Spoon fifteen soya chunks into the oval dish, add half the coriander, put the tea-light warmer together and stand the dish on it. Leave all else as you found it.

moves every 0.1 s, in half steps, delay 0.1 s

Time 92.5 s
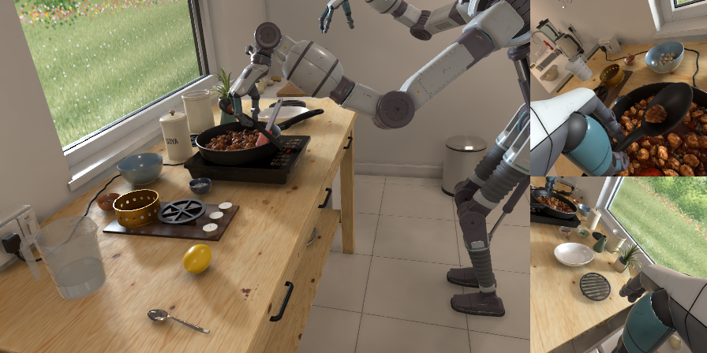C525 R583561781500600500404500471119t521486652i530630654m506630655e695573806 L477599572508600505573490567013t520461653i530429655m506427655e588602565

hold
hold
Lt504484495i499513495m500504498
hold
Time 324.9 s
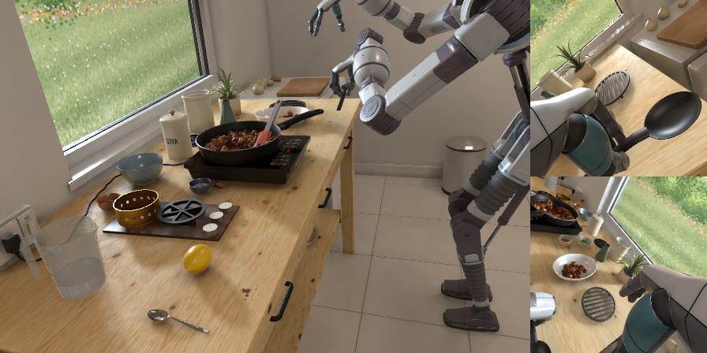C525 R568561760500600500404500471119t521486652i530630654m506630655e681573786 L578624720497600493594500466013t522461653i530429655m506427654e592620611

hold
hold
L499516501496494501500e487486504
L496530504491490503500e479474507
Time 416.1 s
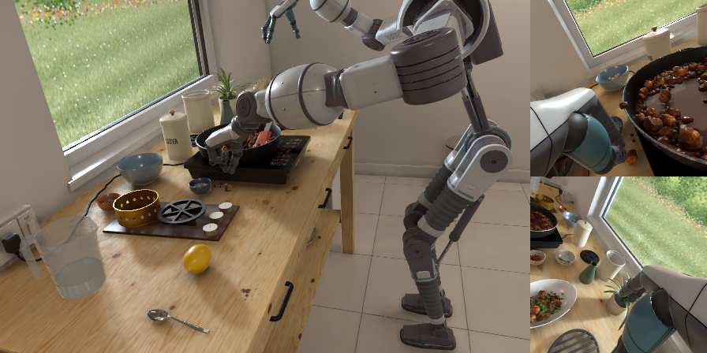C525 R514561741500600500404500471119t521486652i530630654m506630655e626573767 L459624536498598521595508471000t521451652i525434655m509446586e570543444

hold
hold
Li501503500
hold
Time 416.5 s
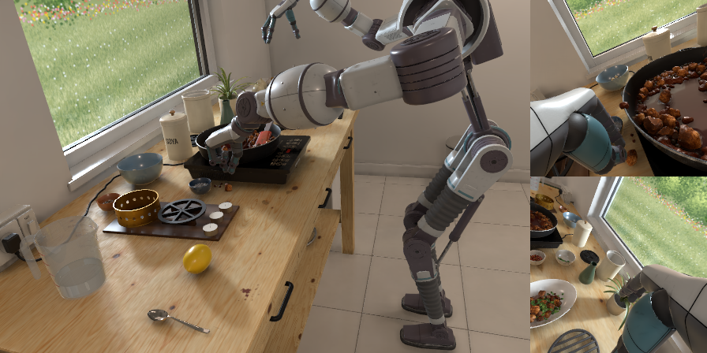C525 R514561741500600500404500471119t521486652i530630654m506630655e626573767 L459624536498598521595508471000t521451652i525434655m509446586e570543444

L500502500503504497500t500501500i500499500m500500501
L497506500506508494500t500512501i498487501m500500504
L494508500507510493500t500522501i497478501m500500507
L494510500507512493500t501521501i497476500
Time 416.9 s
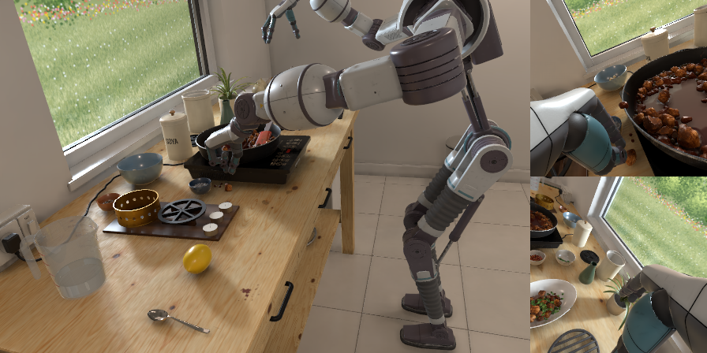C525 R514561741500600500404500471119t521486652i530630654m506630655e626573767 L459625536501597523595507468000t521457653i525428656m509446588e569544445

L494508500509512492500t500514500i498486499
L494508500509512492500
L494508500509512492500
L496510499509512492500t500500499
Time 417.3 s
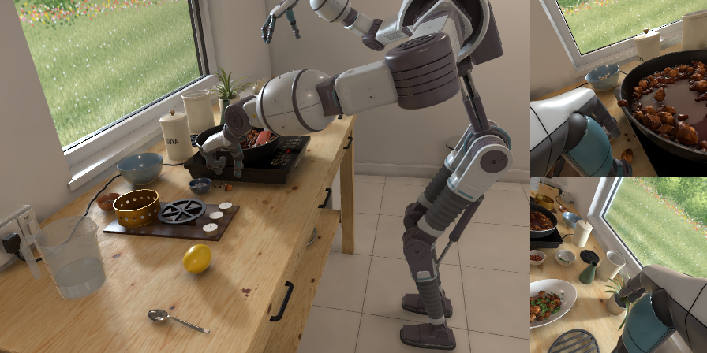C525 R514561741500600500404500471119t521486652i530630654m506630655e626573767 L458627536509596528592503460027t521475653i522410655m509446593e567546446

L494510500509510492500t500499500
L494508500509510492500
L494508500509512492500
L496508499507510493500
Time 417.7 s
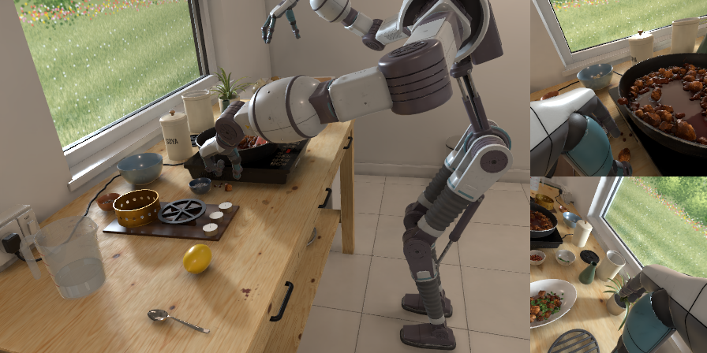C525 R514561741500600500404500471119t521486652i530630654m506630655e626573767 L458628536517593533588501453026t521474653i522409655m509446593e564549447

L497506500504506496500
hold
L501508504
L506520509
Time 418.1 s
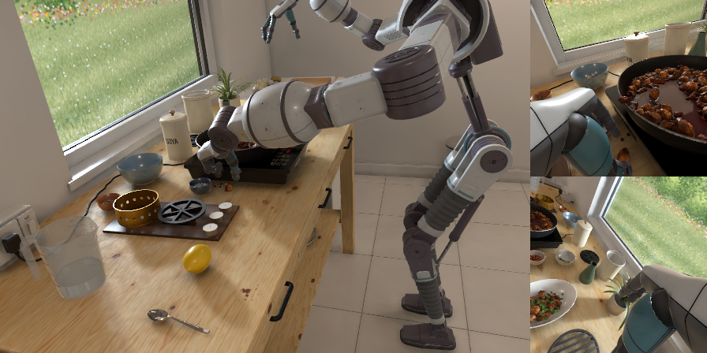C525 R514561741500600500404500471119t521486652i530630654m506630655e626573767 L457629536520592535586500450026t521474653i522409655m509446593e563551448

L508530511
L505532511
L505530511
L507526510
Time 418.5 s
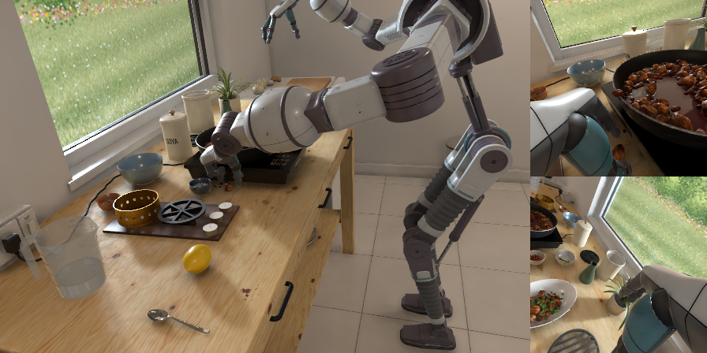C525 R514561741500600500404500471119t521486652i530630654m506630655e626573767 L458635538520592535586500450026t521474653i522409655m509446593e562553449

L510518502
L511508492
L512502483
L513500482
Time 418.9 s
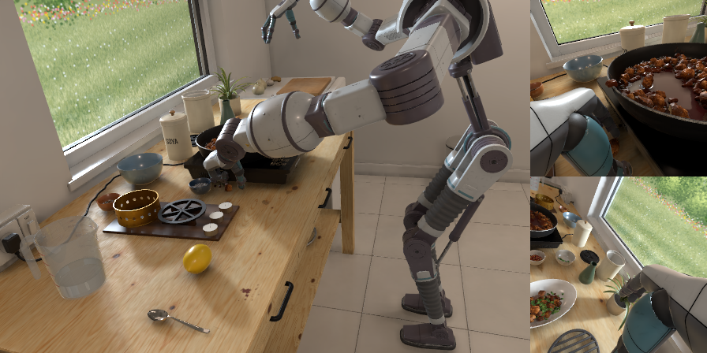C525 R514561741500600500404500471119t521486652i530630654m506630655e626573767 L461638538520592535586500450026t521474653i522409655m509446593e563552448

L514500480
L516500479
L517500478
L519500479
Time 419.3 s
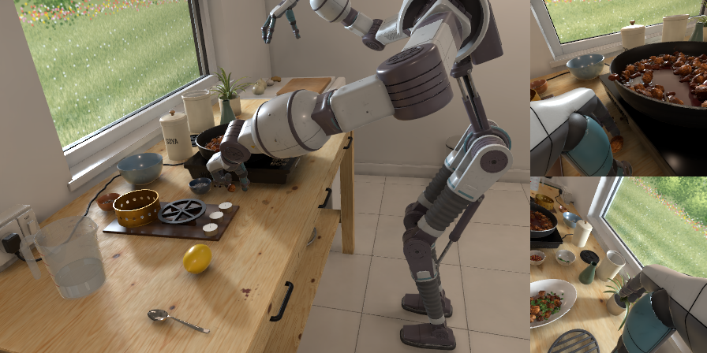C525 R514561741500600500404500471119t521486652i530630654m506630655e626573767 L464638534520592535587500450026t521474653i522409655m509446593e566549446

L517498478
L517500475
L517500478
L517500478
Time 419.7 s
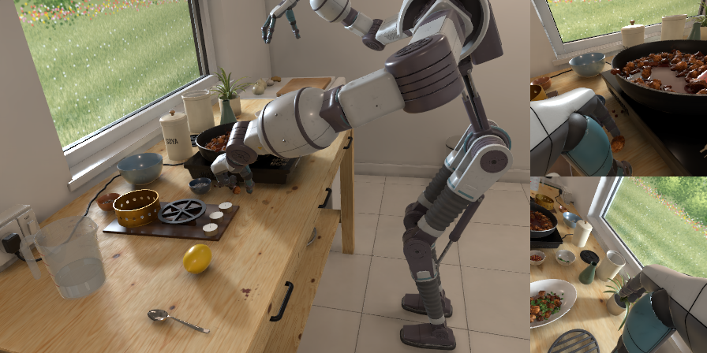C525 R514561741500600500404500471119t521486652i530630654m506630655e627573767 L467638529520592535587500450026t521474653i522409655m509446593e570545444

L512500483
hold
hold
hold
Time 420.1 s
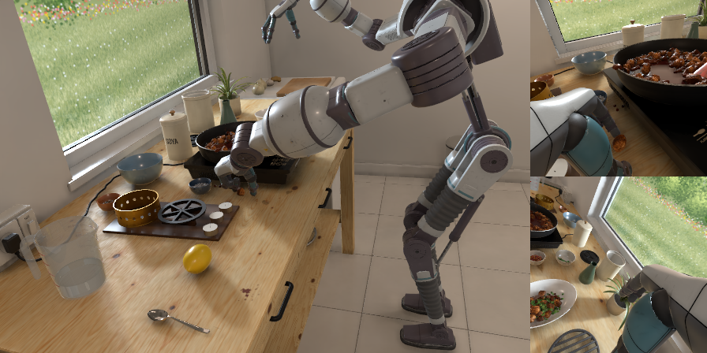C525 R514561741500600500404500471119t521486652i530630654m506630655e627573767 L469638526520592535586500450026t521474653i522409655m509446593e571544444

hold
hold
hold
hold
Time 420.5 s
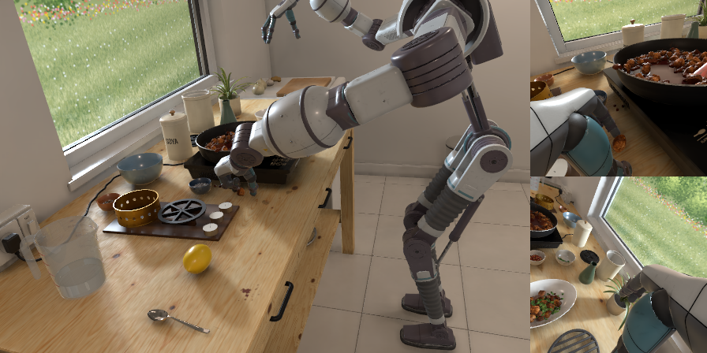C525 R514561741500600500404500471119t521486652i530630654m506630655e626573767 L469638526520592535586500450026t521474653i522409655m509446593e571544444

hold
hold
hold
hold
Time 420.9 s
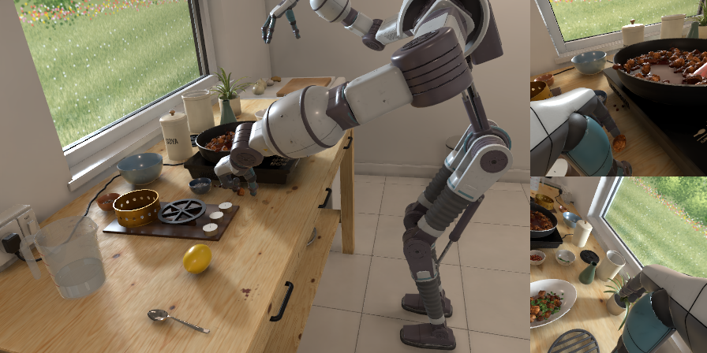C525 R514561741500600500404500471119t521486652i530630654m506630655e626573767 L469638526520592535586500450026t521474653i522409655m509446593e571544444

hold
hold
hold
hold
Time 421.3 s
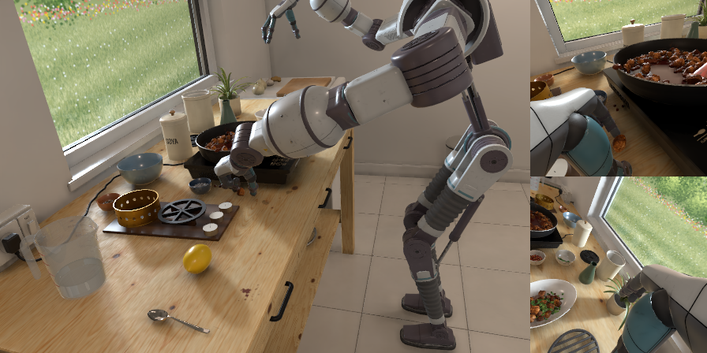C525 R514561741500600500404500471119t521486652i530630654m506630655e626573767 L469638526520592535586500450026t521474653i522409655m509446593e571544444

hold
hold
hold
hold
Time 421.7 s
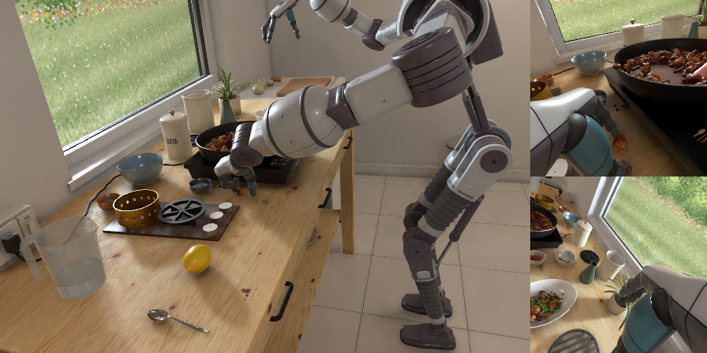C525 R514561741500600500404500471119t521486652i530630654m506630655e626573767 L469638526520592535586500450026t521474653i522409655m509446593e571544444

hold
hold
hold
L499480501
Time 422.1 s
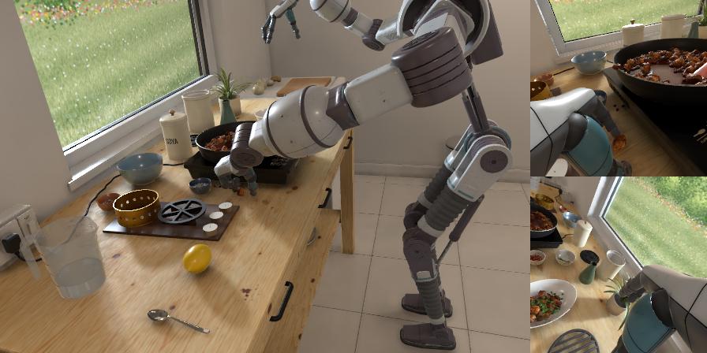C525 R514561741500600500404500471119t521486652i530630654m506630655e626573767 L469638526520592535586500450026t521474653i522409655m509446593e571544444

L496462501
L494456503497496500500
L497468503496488499500
L497476503490480498500
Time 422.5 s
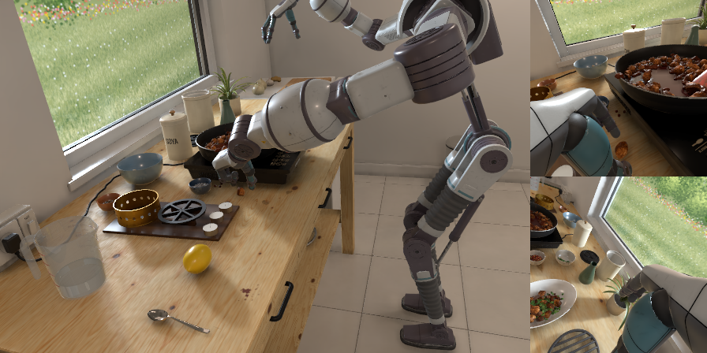C525 R514561741500600500404500471119t521486652i530630654m506630655e626573767 L469632527520592534588499452026t521474653i522409655m509446593e573541443

L499482501484472498500
L499482504482466498500
L499484504482466498500
L499482504482466501500
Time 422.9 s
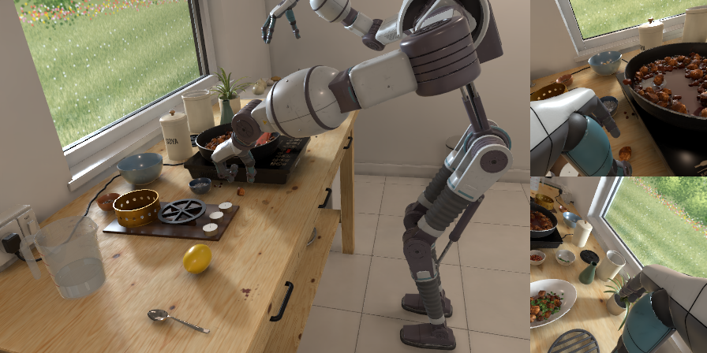C525 R514561741500600500404500471119t521486652i530630654m506630655e626573767 L468628527515595528596493471026t521474653i522409655m509446593e575538442

L497484503482466501500
L497484503480464500500
L497484503482464498500
L499484504480464500500
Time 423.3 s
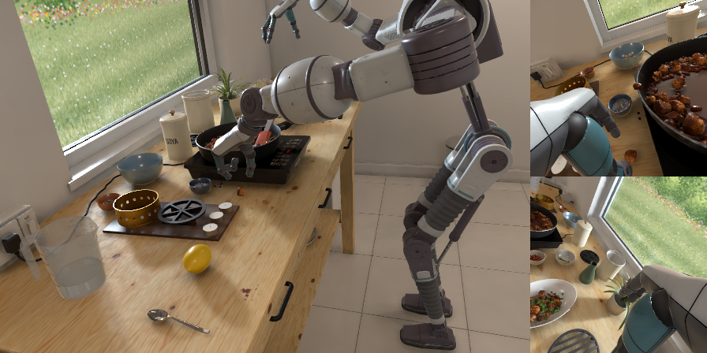C525 R514561741500600500404500471119t521486652i530630654m506630655e626573767 L467624527509598519600491497026t521474653i522409655m509446593e573540443

L499484504480466500500
L497484506482468498500
L497488503483470497500
L500492503486476497500
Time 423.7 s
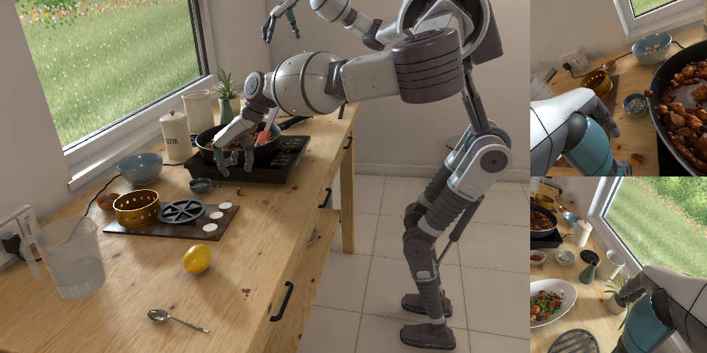C525 R514561741500600500404500471119t521486652i530630654m506630655e626573767 L466621527506599509597492522026t521474653i522409655m509446593e567546445

L499492501487482498500
hold
hold
L501502501499500499500
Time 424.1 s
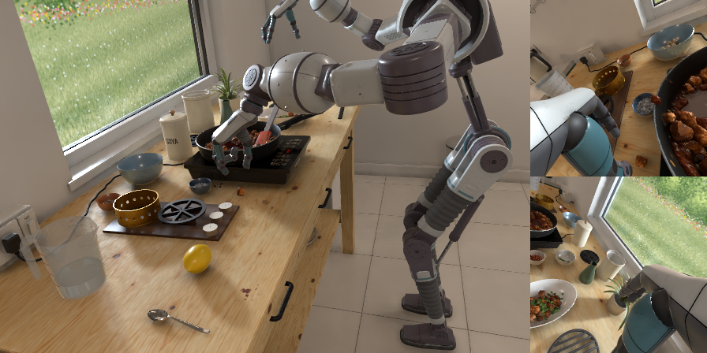C525 R514561741500600500404500471119t521486652i530630654m506630655e626573767 L466619527506600503594493533026t521474653i522409655m509446593e564549447

L501502501
hold
hold
hold
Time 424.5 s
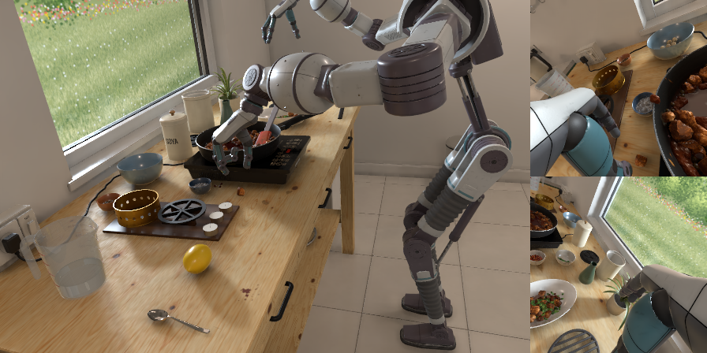C525 R514561741500600500404500471119t521486652i530630654m506630655e626573767 L466620527506600502594493533026t521474653i522409655m509446593e564549447

hold
hold
hold
Lt500503500i500496500m500500503
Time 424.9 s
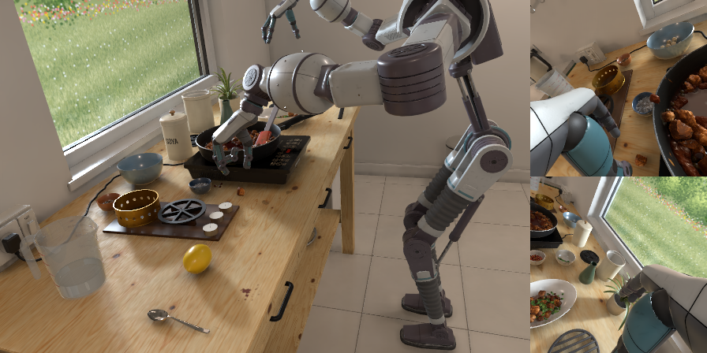C525 R514561741500600500404500471119t521486652i530630654m506630655e626573767 L466620527506600502594493533026t521474653i522409655m509446593e564549447

Lt500514502i501485502m499497520
Lt500526502i503473501m497474548
Lt501529500i503469498m496447554
Lt500526496i507479497m498435539
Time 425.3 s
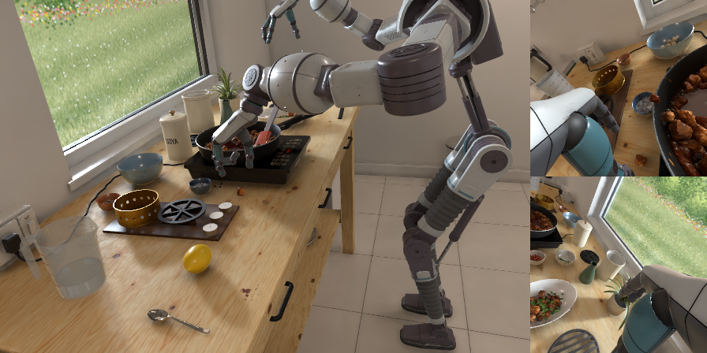C525 R514561741500600500404500471119t521486652i530630654m506630655e626573767 L466620527506600502594493533062t521493656i524388657m507435629e564549447

Li506487497m500450515
Li504495499m501473502
Lm501488499
Lm500495499
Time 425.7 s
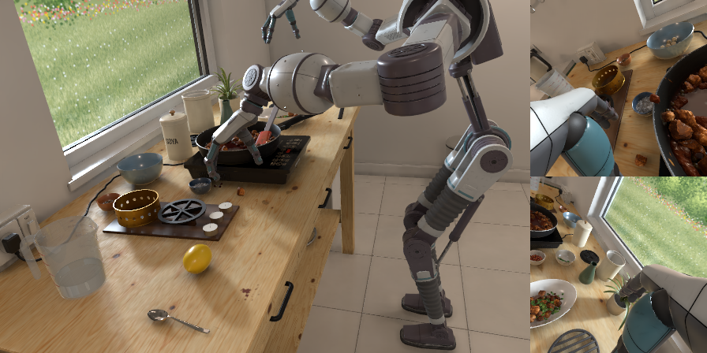C525 R514561741500600500404500471119t521486652i530630654m506630655e626573767 L466620527506600502594493533119t521513652i530370654m506373655e564549447

hold
hold
hold
hold
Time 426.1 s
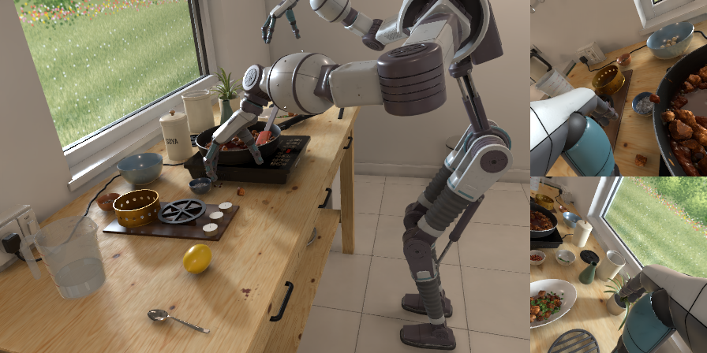C525 R514561741500600500404500471119t521486652i530630654m506630655e626573767 L466620527506600502594493533119t521513651i530370654m506370654e564549447

Lt500492502i500502501m500502500
Lt500488502i500505501m500506500
Lt500486501i500508501m500509500
Lt500488500i500509500m500510500
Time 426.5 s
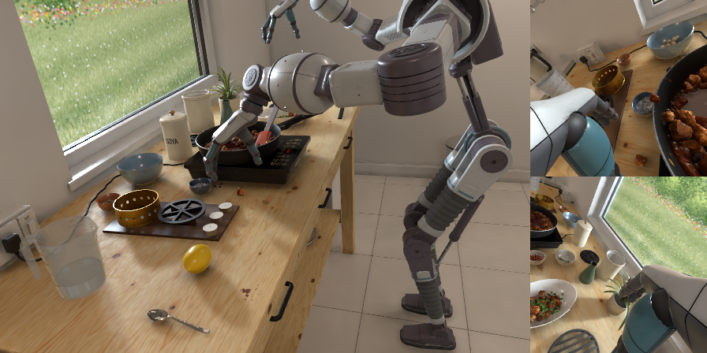C525 R514561741500600500404500471119t521486652i530630654m506630655e626573767 L466620527506600502594493533110t521505653i530375655m506374654e564549447

Lt500489500i500510500m500510500
Lt500489500i500510500m500511500
Lt500489500i500510500m500511500
Lt500489500i500510500m500511500
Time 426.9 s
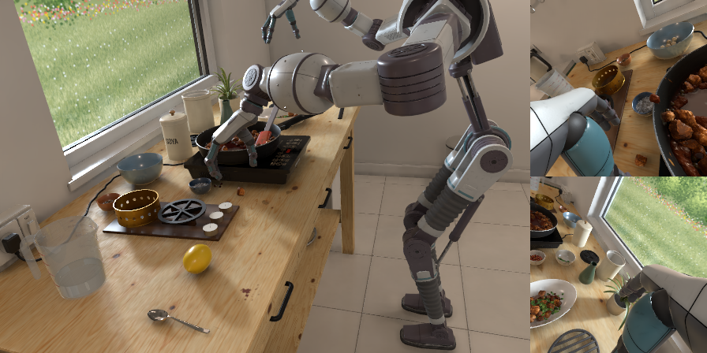C525 R514561741500600500404500471119t521486652i530630654m506630655e626573767 L466620527506600502594493533082t521490653i530388655m506387654e564549447

Lt500489500i500511500m500511500
Lt500491500i500511500m500511500
Lt500492500i500511500m500511500
Lt500493500i500511500m500511500
